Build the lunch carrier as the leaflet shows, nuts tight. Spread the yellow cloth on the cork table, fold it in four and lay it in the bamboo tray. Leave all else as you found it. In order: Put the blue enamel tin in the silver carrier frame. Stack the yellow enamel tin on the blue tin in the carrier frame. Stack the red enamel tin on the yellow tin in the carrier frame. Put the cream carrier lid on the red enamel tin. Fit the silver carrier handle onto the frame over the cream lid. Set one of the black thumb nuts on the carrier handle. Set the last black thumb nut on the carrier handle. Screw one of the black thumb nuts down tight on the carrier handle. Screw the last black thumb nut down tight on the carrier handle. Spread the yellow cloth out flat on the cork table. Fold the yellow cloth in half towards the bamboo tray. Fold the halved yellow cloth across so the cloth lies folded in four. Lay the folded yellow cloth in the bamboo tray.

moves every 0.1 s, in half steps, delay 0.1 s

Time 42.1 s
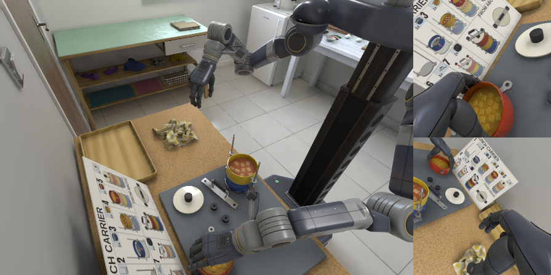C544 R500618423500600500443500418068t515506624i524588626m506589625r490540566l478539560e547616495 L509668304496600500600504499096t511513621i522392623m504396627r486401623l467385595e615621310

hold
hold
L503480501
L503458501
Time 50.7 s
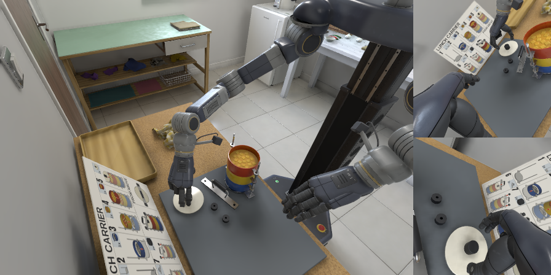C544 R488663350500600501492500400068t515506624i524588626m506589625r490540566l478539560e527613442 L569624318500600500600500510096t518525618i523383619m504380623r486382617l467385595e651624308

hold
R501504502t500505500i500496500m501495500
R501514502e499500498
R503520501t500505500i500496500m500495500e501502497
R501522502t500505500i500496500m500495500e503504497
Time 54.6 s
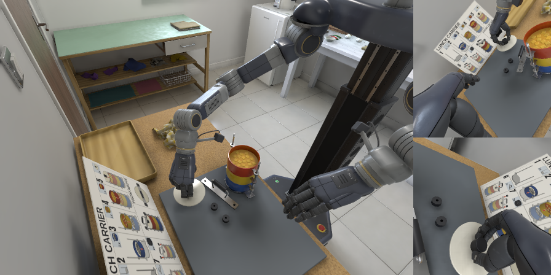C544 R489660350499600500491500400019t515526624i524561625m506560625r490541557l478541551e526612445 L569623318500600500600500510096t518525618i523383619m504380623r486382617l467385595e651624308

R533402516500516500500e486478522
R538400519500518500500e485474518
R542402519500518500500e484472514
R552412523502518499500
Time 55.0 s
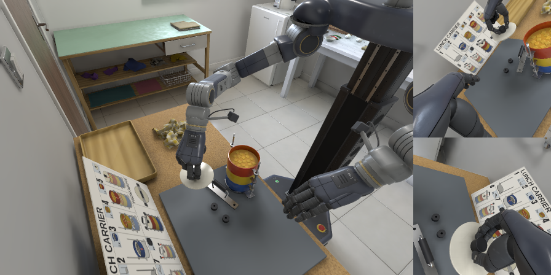C544 R495639353499600500480500402019t515527624i524561625m506560625r490543556l478542551e523607451 L569623318500600500600500510096t518525618i523383619m504380623r486382617l467385595e651624308

R567426530501518497500
R582448536499518498500
R594470540500518500500
R599490543502518499500e508512516
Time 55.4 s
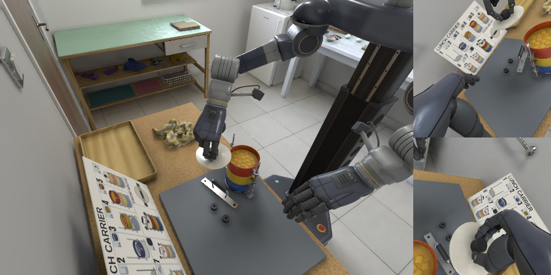C544 R508622359499600500467500406019t515527624i524561625m506560625r490543556l478542551e521605454 L569623318500600500600500510096t518525618i523383619m504380623r486382617l467385595e651625308

R599500543502518499500e508514512
R584516537502516499500e513522508
R561538526501510497500e519532513
R537548515501504497500
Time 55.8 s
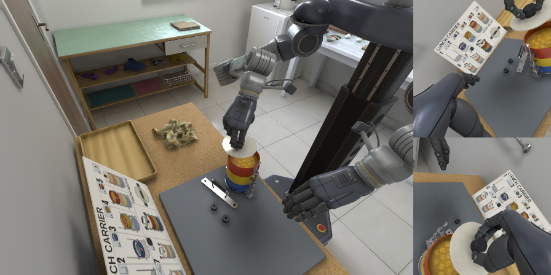C544 R530621368498600500453500412019t515527624i524561625m506560625r490543556l478542551e524608457 L569623318500600500600500510096t518525618i523383619m504380623r486382617l467385595e651624308

R515546508
R505530503500500500500
R501512502
hold
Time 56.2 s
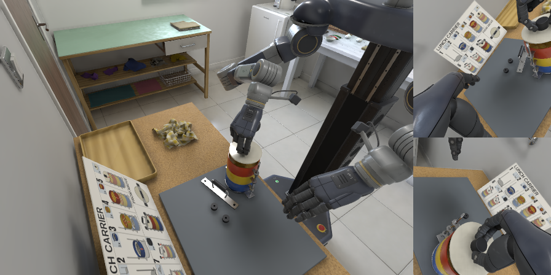C544 R534630370499600501451500413019t515527624i524561625m506560625r490543556l478542551e528615460 L569623318500600500600500510096t518525618i523383619m504380623r486382617l467385595e651624308

hold
R501502502
R501506502499500498500
R501510502
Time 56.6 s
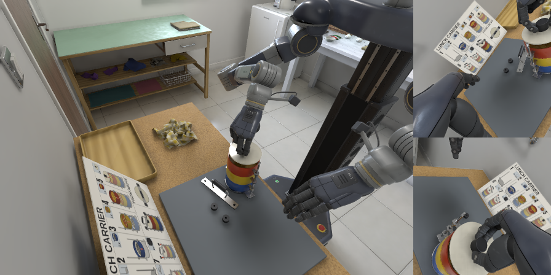C544 R534631370500600501451500413019t515527624i524561625m506560625r490543556l478542551e528615460 L569623318500600500600500510096t518525618i523383619m504380623r486382617l467385595e651624308

R501510502497500499500
R501510502
R501510502
R501510502
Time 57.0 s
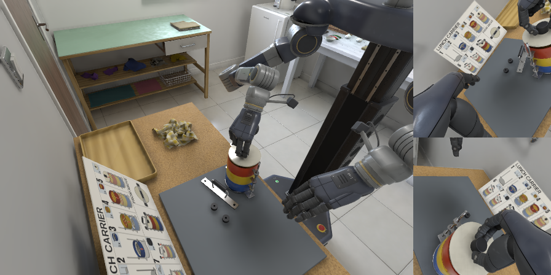C544 R534633370501600500451500413019t515527624i524561625m506560625r490543556l478542551e530617462 L569623318500600500600500510096t518525618i523383619m504380623r486382617l467385595e651624308

R503508501
R503508501
hold
hold
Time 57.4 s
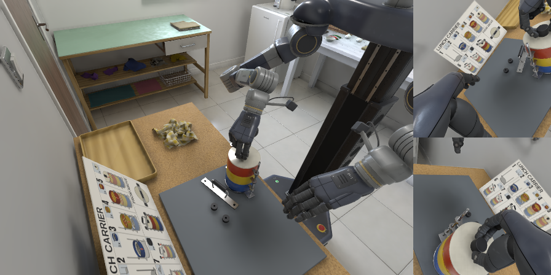C544 R534635370501600500451500413019t515527624i524561625m506560625r490543556l478542551e531618463 L569623318500600500600500510096t518525618i523383619m504380623r486382617l467385595e651624308

Rt502521494i499491497m500491496
Rt501509498i499496499m500496499
Rt500499500i500501500m500501500
Rt500498500i500502500m500502500
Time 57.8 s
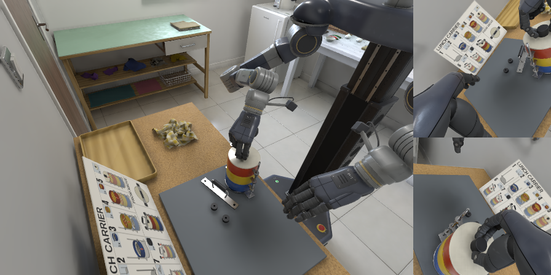C544 R534635370501600500451500413020t515526625i524562625m506561626r490543556l478542551e531618463 L569623318500600500600500510096t518525618i523383619m504380623r486382617l467385595e651624308

Rt500497500i500503500m500503500
Rt500497500i500504500m500504500
Rt500492500i500510500m500512500r500499502l500499501
Rt500490500i500514500m500515500r500498506l501498505
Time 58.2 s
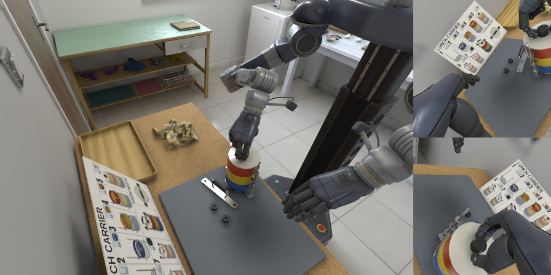C544 R534635370501600500451500413028t515522625i524566626m506565626r490543556l478542551e531618463 L569623318500600500600500510096t518525618i523383619m504380623r486382617l467385595e651624308

Rt500493500r500499505l500498504
Rr500499503l501498504
Rr500500502l500499505
Rr500500502
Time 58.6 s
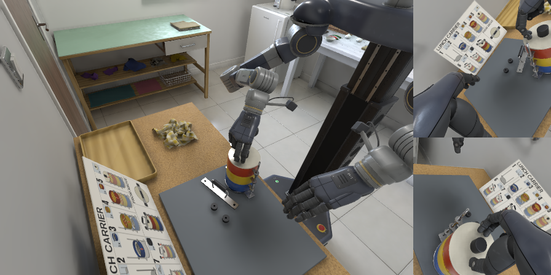C544 R534635370501600500451500413049t515514625i524579626m506578626r490541561l478539555e531618463 L569623318500600500600500510096t518525618i523383619m504380623r486382617l467385595e651624308

Rr500500502
Rr500500502
R501496502r500500502
R501478502r500500502
R503450501l501500500
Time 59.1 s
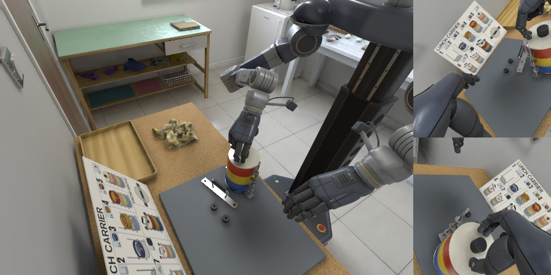C544 R534635370501600500451500413049t515514625i524579626m506579626r490541564l478539559e531618463 L569623318500600500600500510096t518525618i523383619m504380623r486382617l467385595e651624308

R497428499r500499501e463456472
R490416495e457444466
R468428479507504496500e458438451
R442448460515510489500e462432437
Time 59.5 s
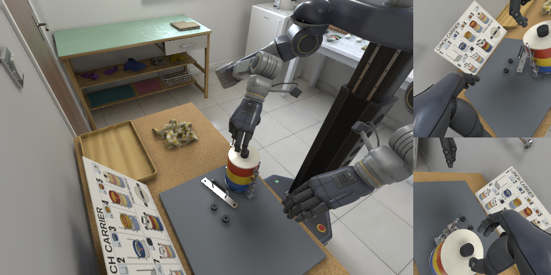C544 R534624370500600499451500413049t515514625i524579626m506579626r490541566l479539559e524610457 L569623318500600500600500510096t518525618i523383619m504380623r486382617l467385595e651624308

R426482449522514484500
R423518446523516482500
R439556457524516483500
R463586477522516484500
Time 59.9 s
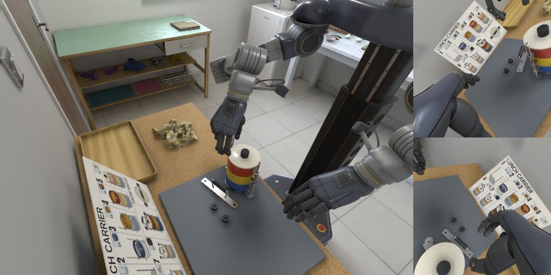C544 R519617360512598514444518419049t515514625i524579626m506579626r490540566l479539559e518598443 L569624318500600500600500510096t518525618i523383619m504380623r486382617l467385595e651624308

R480604490521514487500e512520473
R490610495521514487500e514522474
R492602496518512490500e516524478
R496592499511508494500e516528486
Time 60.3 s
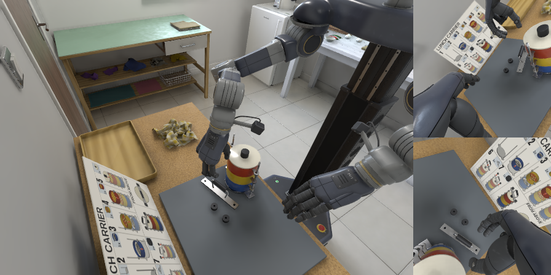C544 R514637356526592528439539431049t515514625i524579626m506579626r490540566l479539559e521601436 L569623318500600500600500510096t518525618i523383619m504380623r486382617l467385595e651624308

R498574501503504497500e515526495
R501554502
R503530503
R503512503
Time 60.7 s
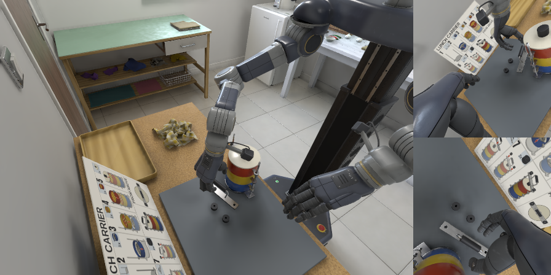C544 R513654356531590532438544435049t515514625i524579626m506579626r490540566l479539559e524606434 L569623318500600500600500510096t518525618i523383619m504380623r486382617l467385595e651624308

R501500502
hold
hold
hold
R501498502
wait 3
Lt499498501i498502501m500512502r500504502
Lt499494503i496506503m500539498r500527504l501513508
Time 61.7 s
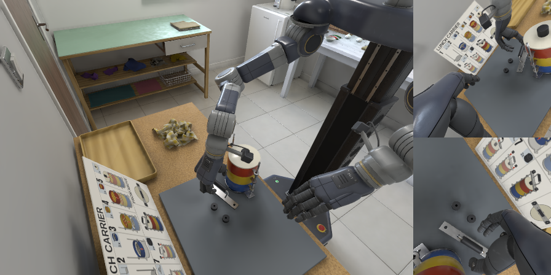C544 R513655356530590532438544435049t515514625i524579626m506579626r490540566l479539559e524607434 L569623318500600500600500510096t518525618i523383619m504380623r486382617l467385595e651624308

Lt498490504i494510504m501568475r502563489l506546511
Lt498489504i494510503m502560456r503572458l511571488
Li497506502m504536456r503549448l510560460
Lr501517463l505530457
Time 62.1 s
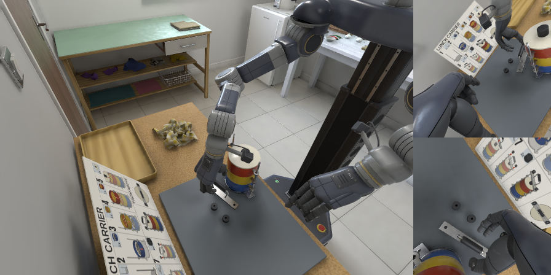C544 R513655356530590532438544435049t515514625i524579626m506579626r490540566l479539559e524607434 L569623318500600500600500510082t516516621i517392623m504446602r488443607l473431605e651624308

Lr501502487l501506476
Lm500501496r501500498l500500492
Lr501500498l501500496
R501504504t500507500i500493500m500494500 Lt500488502i499513502r500499495
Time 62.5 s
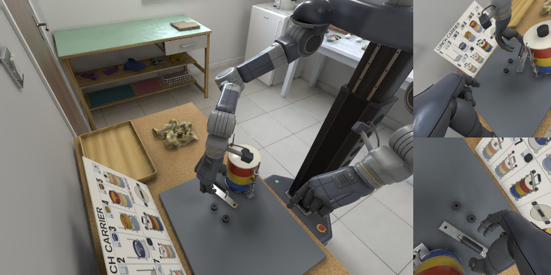C544 R513655356530590532438544435049t515514625i524579626m506579626r490540566l479539559e525607434 L569623318500600500600500510072t515512623i516394623m506457576r490461571l478461563e651624308

R506516506t500511500i500489500 Lt500482502i499518502
R509526508t500507500i500495500 Li500516501
R506530506t500504500i500495500m500494500 Lt500498500i500501500
R503528503m500498500 Lt500494500i500506500m500500499r500500499l500500499
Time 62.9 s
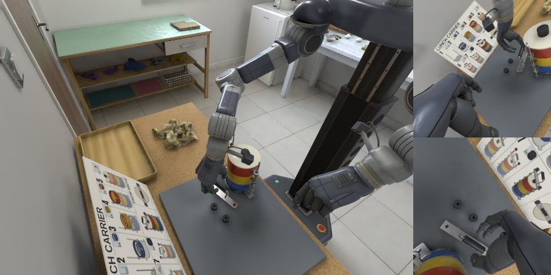C544 R514658356530590532438544435036t515521625i524571626m506574626r490540566l479539559e525609435 L569623318500600500600500510052t515499625i515408626m506457574r490460566l479461560e651624308

R501524502t500506499i499495499m500497499r500500499l500500499 Lt500499500i500501500m500499500r500501500l500500499
R503518503t500501500i500499500r500500501l500500501 Lt500492500i500508500m500500499r500500499
R503508501t500505499i499497499m500496499r500500499l500500499 Lt501490500i501510500m500500497r500500497l500500498
R501502502t500499500i500501500m500499500r500500501l500500501 Lt500501500i500501500m500500501r500499500l500500501
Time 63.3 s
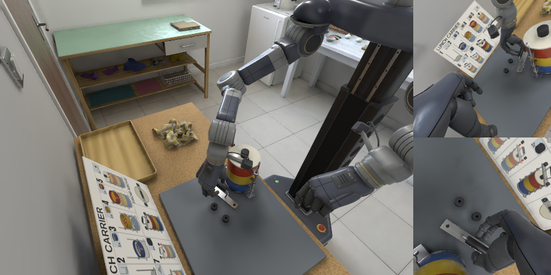C544 R514664357531590532438544435028t515525624i524567625m506570625r490540565l479539559e527611436 L569623318500600500600500510044t515494625i515413625m506456574r490460566l479461559e651624308

Ri500501500 Lt500503500i500496500m500500501r500500501
Rm500501501
hold
hold
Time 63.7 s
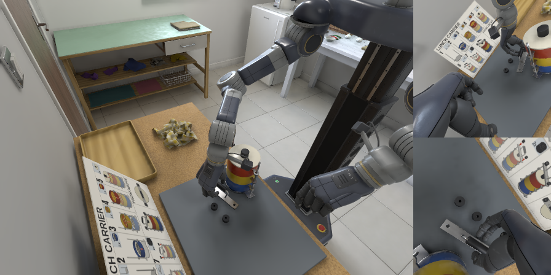C544 R514665357530590532438544435028t515525624i524568625m506568625r490540566l479539560e527611436 L569623318500600500600500510043t515493625i515414626m506457574r490460566l479461560e651624308

L499500504
hold
R501498502
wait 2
Rt500505500i500496500m500495500
hold
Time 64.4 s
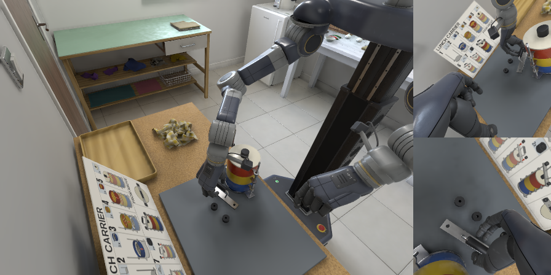C544 R514664357530590532438544435028t515525624i524568625m506568626r490540566l479539560e527611436 L569624318500600500600500510043t515493625i515413626m506457574r490460566l479461560e651624309

Ri500496500m500494500
Rt500499500i500495500m500494500
Rm500494500
Ri500495500m500494500
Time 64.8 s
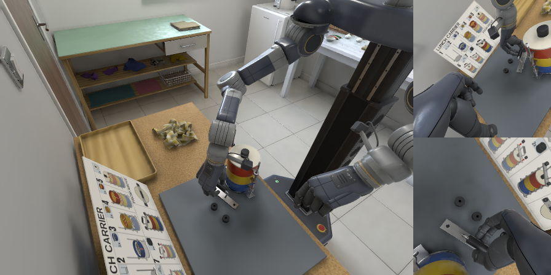C544 R514664357530590532438544435018t515528624i524562625m506561626r490540566l479539560e527611436 L569624318500600500600500510043t515493625i515413626m506457574r490460566l479461560e651624309

Ri500495500m500494500
Ri500495500m500494500
Ri500495500m500494499
Ri500495500m500499499
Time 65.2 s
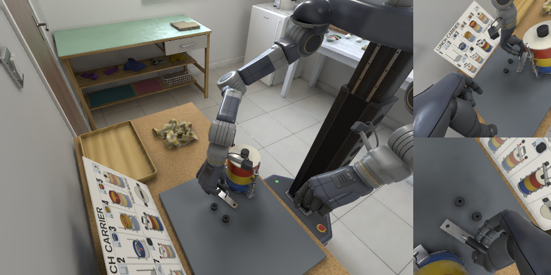C544 R514664357530590532438544435014t515526624i524557625m506555626r490540566l479539560e527611436 L569624318500600500600500510043t515493625i515413626m506457574r490460566l479461560e651624309

Ri500495500
Rt500507499i500499499m500497498l500500499
Rt501512498i499497498m500494498r500500498l500501498
Rt501517496i498496497m499492497r500500497l501500497
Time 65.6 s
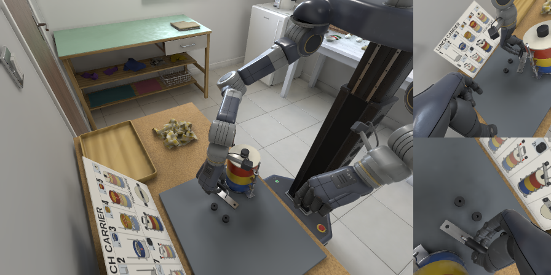C544 R514664357530590532438544435012t515526625i524554626m507554625r490540566l478539560e527611436 L569624318500600500600500510043t515493625i515413626m506457574r490460566l479461560e651624309

Rt501515496i498494498l501501497
Rt501515496m499491496r500500497
Rr500500497l501500498
Ri499493497r500500497l500500498
